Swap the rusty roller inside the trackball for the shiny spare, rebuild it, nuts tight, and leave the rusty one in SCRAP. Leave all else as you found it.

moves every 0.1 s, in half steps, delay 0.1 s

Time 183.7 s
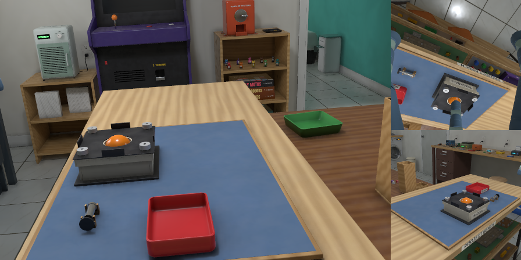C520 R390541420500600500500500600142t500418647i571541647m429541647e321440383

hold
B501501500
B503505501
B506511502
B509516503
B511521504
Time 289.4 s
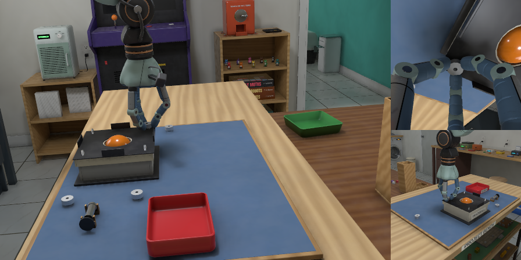C520 R466576471499600500400499494015t500484646i513508646m487508646e397465452

R502500500500512500500t500503499i496497498m504497498
R502500500500546500500t500499500i501501500m499500500
R500500500500584500500t500497500i502502500m497501500
R500500500500602500500t500497500i502502500
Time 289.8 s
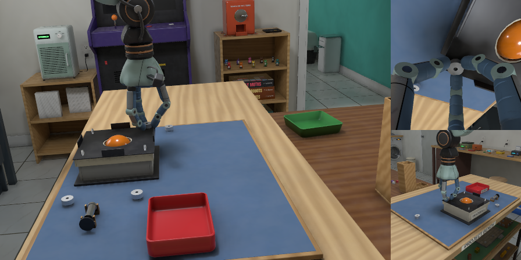C520 R466576471499600500400499509017t500483646i515508647m486509647e397465452

R500500500498602500500
R500500500498604502500m498501500
R500500500500604502500i501500500m498501500
R500500500500604500500i501500500
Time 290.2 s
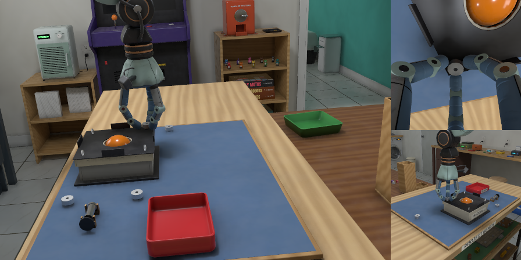C520 R466576471499600500435499576023t500480646i517510647m484509647e397465452

R500500500500604500500t500499500
R500500500500602502500
R500500500500602502500
R500500500498602500500
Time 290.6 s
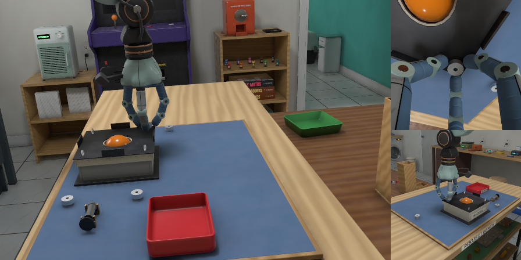C520 R466576471499600501508499600025t500479646i517510647m482510647e397465451

R500500500498604500500
R500500500500604502500
R500500500500604502500i501501500
R500500500500602500500
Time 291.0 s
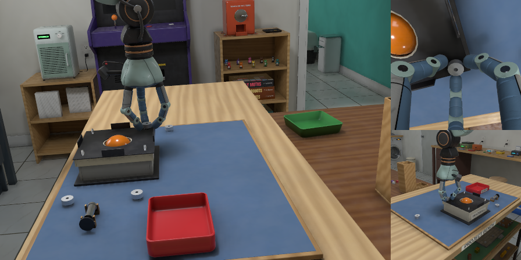C520 R466576471499600500576500565025t500479646i517510647m482510647e397465452

R500500500500602500500
R500500500500602500500
R500500500500604500500
R500500500500604502500
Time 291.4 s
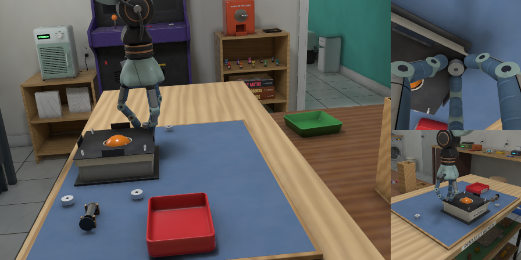C520 R466576471499600500600501493026t500479646i518511647m482510647e397465452

R500500500500604502500
R500502500498602500500
R500500500498602500500
R500500500500604500500
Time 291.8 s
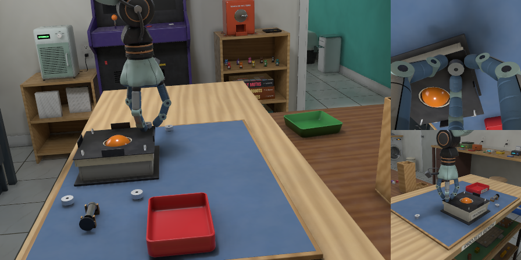C520 R466576471499600500566501425026t500479646i518511647m482510647e397465452

R500500500500596500500
R500500500500558500500
R500500500500522500500
hold
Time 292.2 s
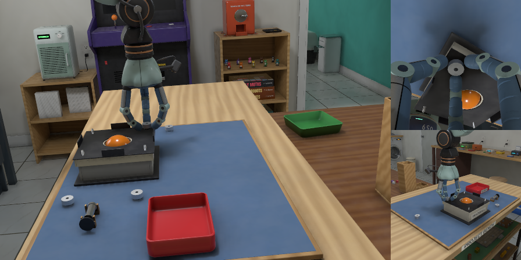C520 R466576471499600500508500400026t500479646i518511647m482510647e397465452

hold
Rt500504500i496497500m505497500
hold
Rt500504501i496497500m505497500
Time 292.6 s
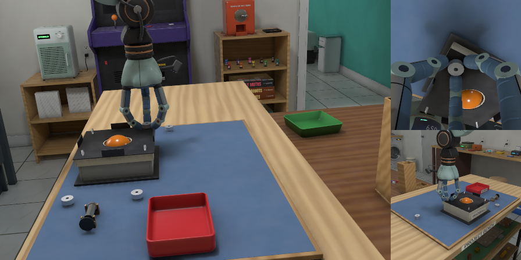C520 R466576471499600500506500400022t500481646i517510647m484509647e397465452

Rt500504501i498499500m501499500
Rt500502499i496498498m505497498
Rt500505497i492496496m509495495
Rt500508495i488493493m513493492
Rm512493493
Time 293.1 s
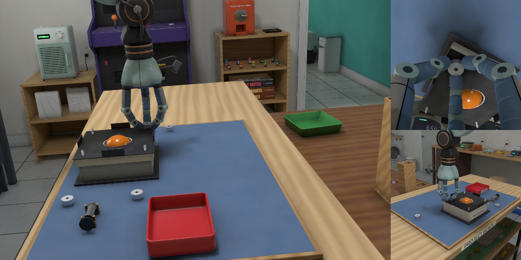C520 R466576471499600500506500400017t500483647i515508647m486508647e397465452

R500498500500492500500i489494494
R500498500500456500500
R500498500500418500500
R500498500500400500500
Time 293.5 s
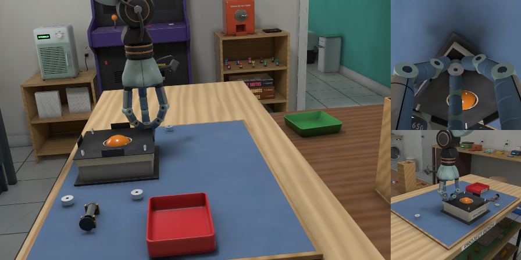C520 R466577471499600500528500404016t500483646i514508646m487507647e397465452

R500498500502396500500
R500498500502396500500
R500498500500396498500
R498498500500396498500
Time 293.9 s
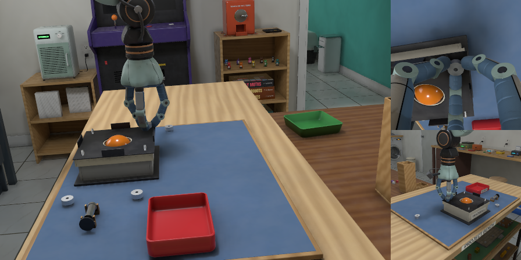C520 R466577471499600500588501452016t500483646i514508646m486507647e397465451

R498498500500398500500
R500498500500396500500
R500498500502396500500
R500498500502396500500
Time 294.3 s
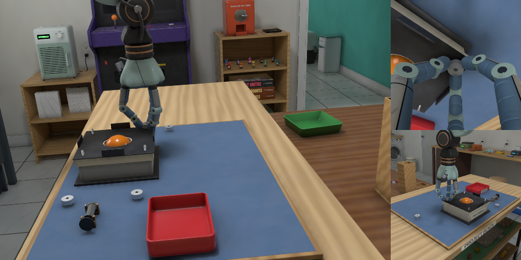C520 R466576471499600500596500528016t500484646i514508646m486507647e397465452

R500498500500396500500
R500498500500396498500
R500498500500396498500
R498498500500396500500i491494495m512495494
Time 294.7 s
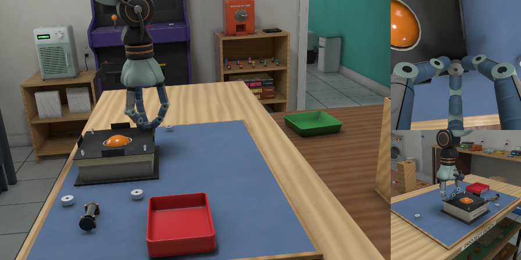C520 R466576471500600500548500588016t500484646i514508646m486507647e397465452

R500498500500396500500
R500498500500396500500
R500498500500398498500
R500498500502398498500
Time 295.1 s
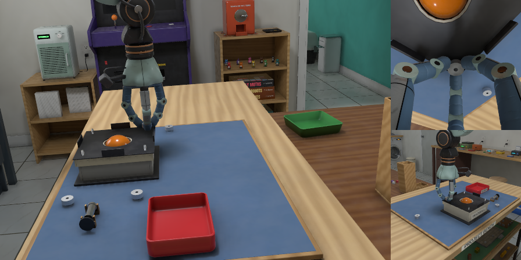C520 R466576471499600500472500596016t500484646i515508646m487508647e397465452

R500498500502396500500
R500498500500396500500
R500498500500396498500
R500498500500396498500
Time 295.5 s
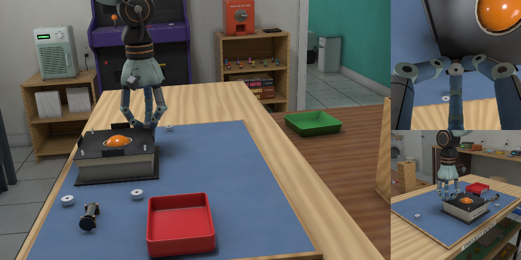C520 R466576471499600500413499549016t500484646i515508646m487508647e397465452

R500498500500402500500
R500498500500440500500
R500498500500480500500
hold
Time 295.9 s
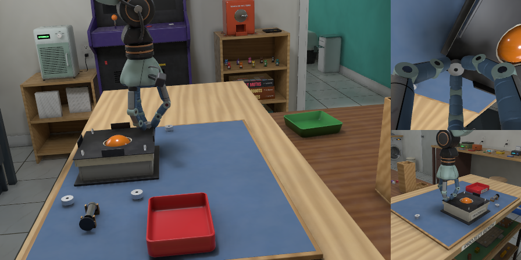C520 R466576471499600500400499494016t500484646i515508646m487508647e397465452

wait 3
R500496500
hold
hold
R500496500500502500500t500506498i492496497m508495496
R500496500500510500500t500502499i497499499m503498499
R500496500500546500500t500499500i501500500m499501500
